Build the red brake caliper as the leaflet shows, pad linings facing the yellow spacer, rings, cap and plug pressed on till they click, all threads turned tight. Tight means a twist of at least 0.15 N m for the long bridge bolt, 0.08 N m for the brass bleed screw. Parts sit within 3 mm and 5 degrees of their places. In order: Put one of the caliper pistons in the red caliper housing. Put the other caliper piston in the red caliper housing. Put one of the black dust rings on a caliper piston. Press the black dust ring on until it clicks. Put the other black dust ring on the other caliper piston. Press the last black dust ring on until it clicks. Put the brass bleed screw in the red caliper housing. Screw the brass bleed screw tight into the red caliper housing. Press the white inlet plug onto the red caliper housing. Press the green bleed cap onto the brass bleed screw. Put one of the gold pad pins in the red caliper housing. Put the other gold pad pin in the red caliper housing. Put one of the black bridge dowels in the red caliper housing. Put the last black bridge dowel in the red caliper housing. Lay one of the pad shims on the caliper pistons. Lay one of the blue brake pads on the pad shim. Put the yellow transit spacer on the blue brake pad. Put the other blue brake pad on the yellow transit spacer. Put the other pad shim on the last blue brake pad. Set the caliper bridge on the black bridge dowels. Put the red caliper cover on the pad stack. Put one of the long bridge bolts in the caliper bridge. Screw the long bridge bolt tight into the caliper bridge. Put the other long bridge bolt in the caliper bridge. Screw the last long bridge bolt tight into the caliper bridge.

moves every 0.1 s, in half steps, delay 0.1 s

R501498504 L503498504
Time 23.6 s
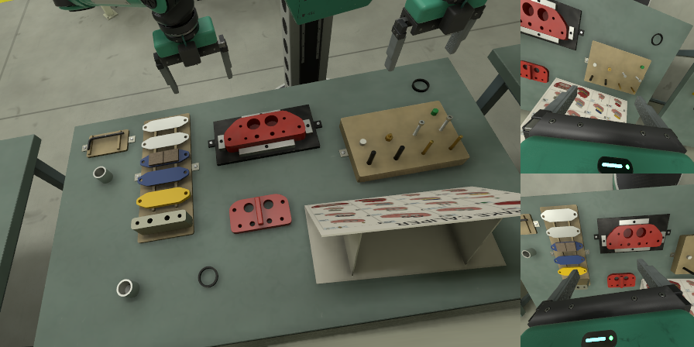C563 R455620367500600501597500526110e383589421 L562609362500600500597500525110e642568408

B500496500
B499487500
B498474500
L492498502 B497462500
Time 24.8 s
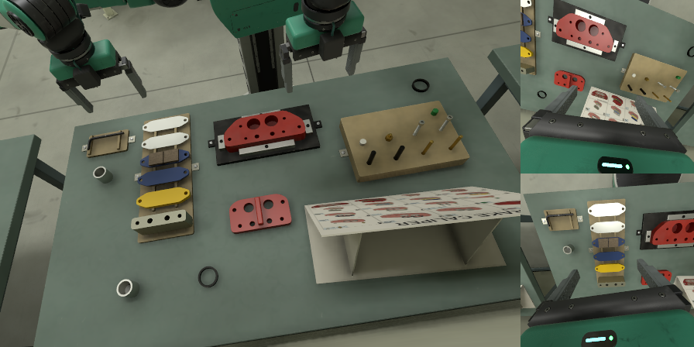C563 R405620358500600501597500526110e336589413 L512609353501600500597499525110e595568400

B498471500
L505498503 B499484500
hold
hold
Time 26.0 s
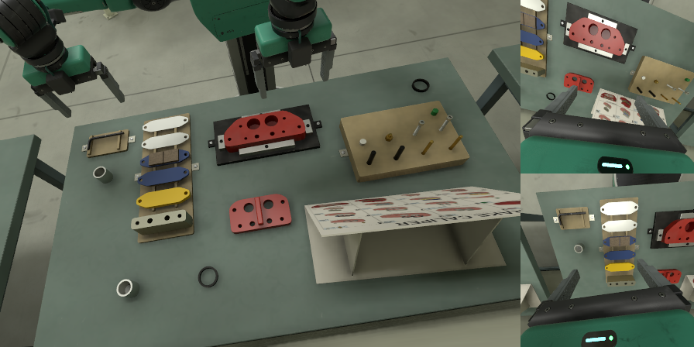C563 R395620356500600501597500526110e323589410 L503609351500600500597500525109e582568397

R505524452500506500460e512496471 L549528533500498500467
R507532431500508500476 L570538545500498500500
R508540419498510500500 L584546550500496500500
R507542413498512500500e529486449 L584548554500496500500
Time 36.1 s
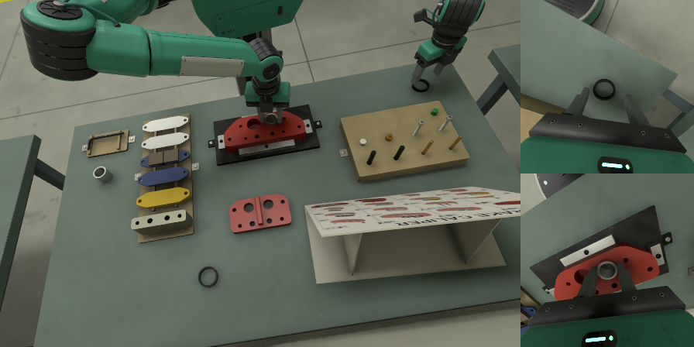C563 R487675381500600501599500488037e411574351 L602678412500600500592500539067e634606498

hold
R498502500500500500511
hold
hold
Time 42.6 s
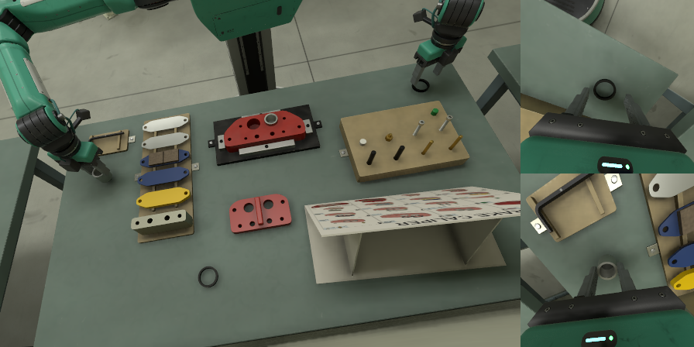C563 R365676348500600500599500487037e317611427 L601678412500600500592500539067e634606498

R559444519500512500500
R582448524500516500500
R595460528500518500500
R604468532500520500500
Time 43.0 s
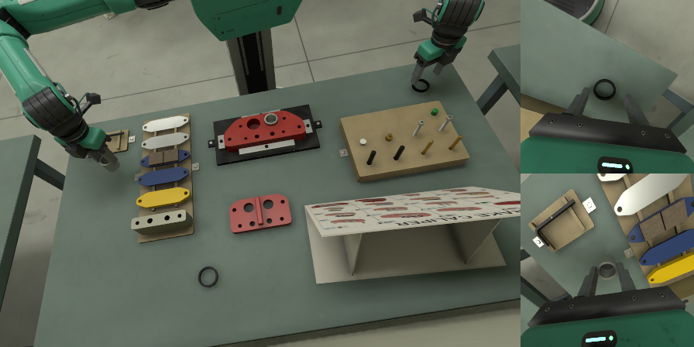C563 R378667351500600499597500478037e318609424 L601678412500600500592500539067e634606498

R606474532502522498500
R606478532500522498500
R609482533500522498500e534454418 Le500500500
R609484533500522498500
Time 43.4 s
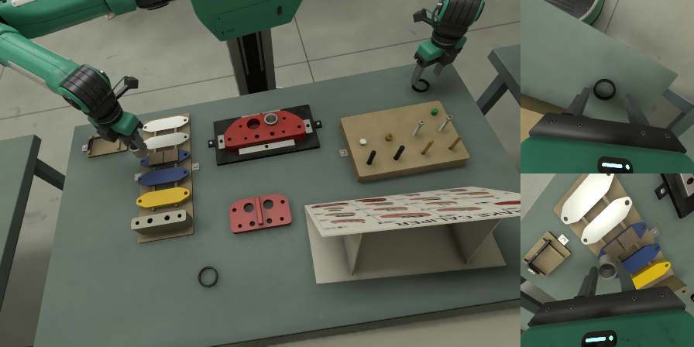C563 R404661359500600500592500460037e324600406 L601678412500600500592500539067e634606498

R608484531500522498500
R611488533502522500500
R609490533502522500500e578444401
R611494533500522498500e590448402
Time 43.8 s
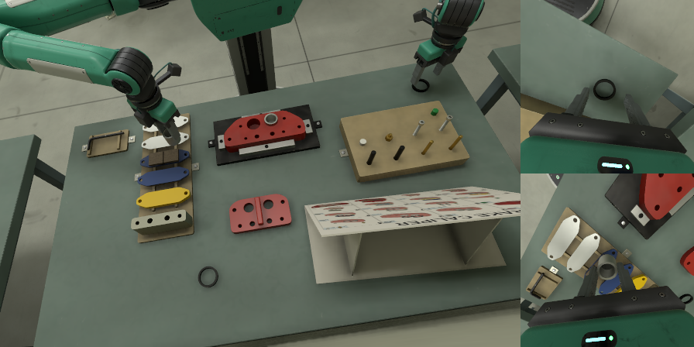C563 R427659366499600500584501446037e338589385 L602678412500600500592500539067e634607498

R609494533500522498500e598454409
R611496533500522498500e610462410
R611500533500522498500e618470417
R609504533500522498500e624474426
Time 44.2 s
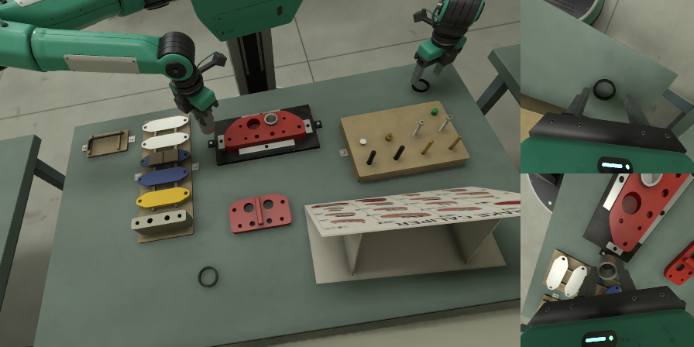C563 R448659372499600500575501434037e355582370 L602678412500600500592500539067e634607498

R606508531500522498500e628482437
R595514528500520498500e616492450
R578520523500516498500e594502462
R550520514500510498500e565508477
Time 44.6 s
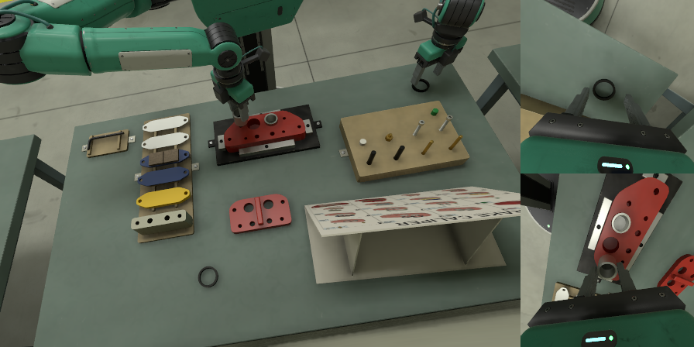C563 R471662378499600500563500422037e387578354 L602678412500600500592500539067e634606498

R524518507e534510487
R507510505500502498500e513508493
R500502502e504504497
Re500502500
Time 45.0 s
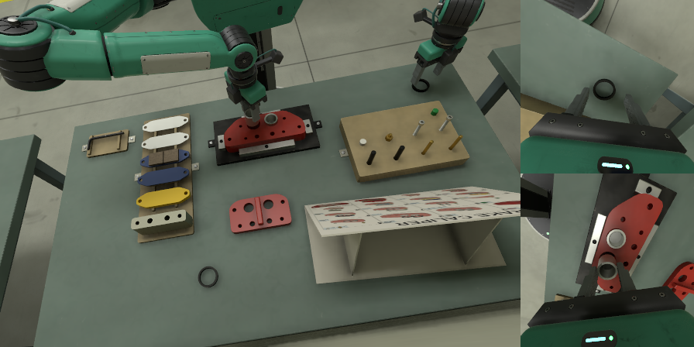C563 R474665379500600499561500421037e391579352 L602678412500600500592500539067e634606498

hold
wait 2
R498498500
hold
hold
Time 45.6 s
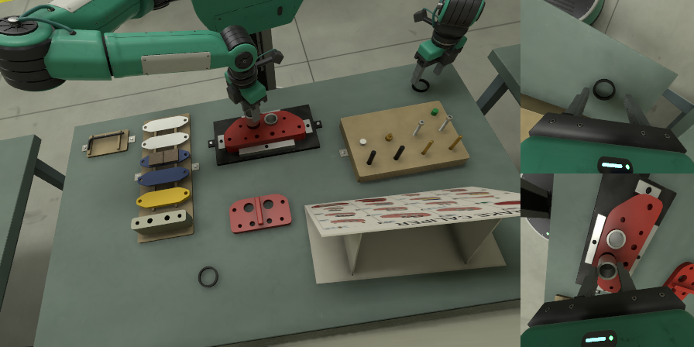C563 R475665379500600499561500421037e391579353 L602678412500600500592500539067e634607498

hold
hold
R496498501
hold
R496498501
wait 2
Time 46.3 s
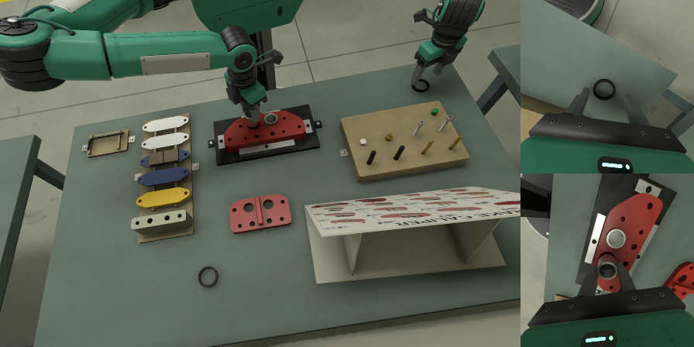C563 R474665379499600500561500421037e391579353 L602678412500600500592500539067e634607498

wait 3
R498502502502500500500
R500508502
R500510502502500500500
R498510502
R498514502
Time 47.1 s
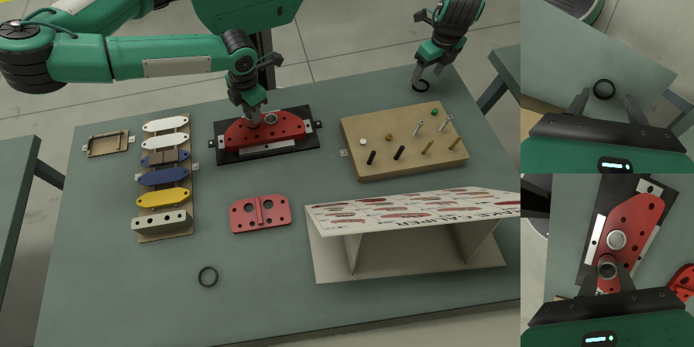C563 R475667379500600501561501421037e391581352 L602678412500600500592500539067e634607498

R498518500
R498524500
R498528502
R498524502
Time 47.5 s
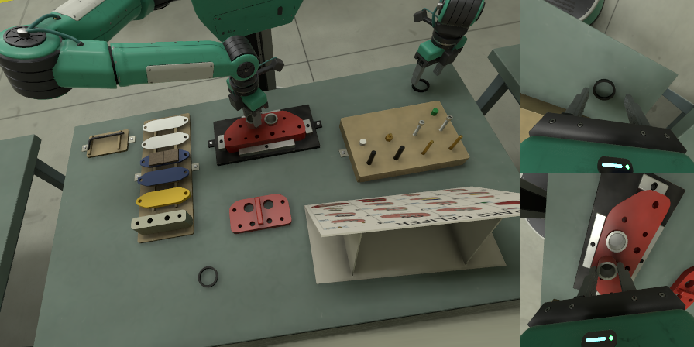C563 R475671379500600501561501421037e392583351 L602678412500600500592500539067e634607498

R496514501e508504498
hold
R498500500
hold
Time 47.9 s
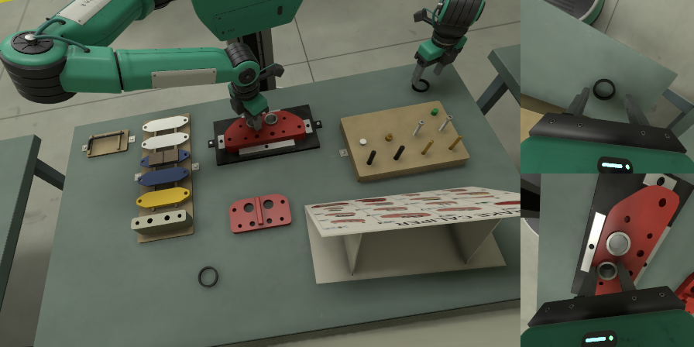C563 R475675379500600501561501421037e393585351 L602678412500600500592500539067e634606498

hold
R498500502500500500511
hold
hold
hold
